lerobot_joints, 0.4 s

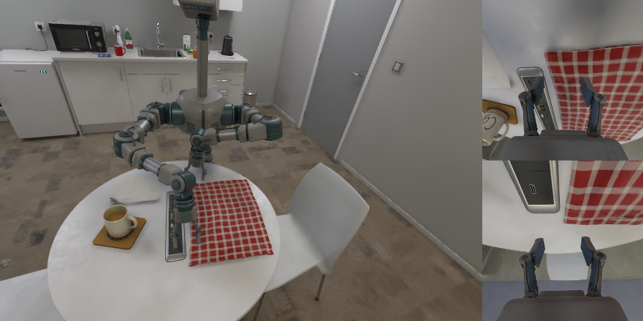R joints 105 18 -95 67 -106 70 -132, 731 -86 843, 46 2 -89, -8 100 -2, 65. L joints 117 13 -101 119 97 -72 100, 360 -51 829, 3 -10 -99, 8 99 -10, 66. Torso joints 203. Base. Camera 1241 -57 1562, -79 20 -57, 18 98 10
{"right_j1.pos": 105.0, "right_j2.pos": 17.8, "right_j3.pos": -94.9, "right_j4.pos": 67.0, "right_j5.pos": -105.8, "right_j6.pos": 69.6, "right_j7.pos": -132.1, "right_grip.pos": 68, "left_j1.pos": 117.0, "left_j2.pos": 12.9, "left_j3.pos": -100.5, "left_j4.pos": 119.0, "left_j5.pos": 96.8, "left_j6.pos": -71.6, "left_j7.pos": 100.1, "left_grip.pos": 68, "t1.pos": 203.4, "forward.pos": 0.0, "left.pos": 0.0, "turn_left.pos": 0.0}

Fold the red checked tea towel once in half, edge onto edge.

{"right_j1.pos": 107.5, "right_j2.pos": 21.5, "right_j3.pos": -93.9, "right_j4.pos": 72.8, "right_j5.pos": -102.6, "right_j6.pos": 75.0, "right_j7.pos": -130.1, "right_grip.pos": 75, "left_j1.pos": 116.0, "left_j2.pos": 32.5, "left_j3.pos": -101.3, "left_j4.pos": 126.4, "left_j5.pos": 92.3, "left_j6.pos": -69.2, "left_j7.pos": 68.5, "left_grip.pos": 74, "t1.pos": 202.4, "forward.pos": -0.1, "left.pos": -0.1, "turn_left.pos": 0.0}
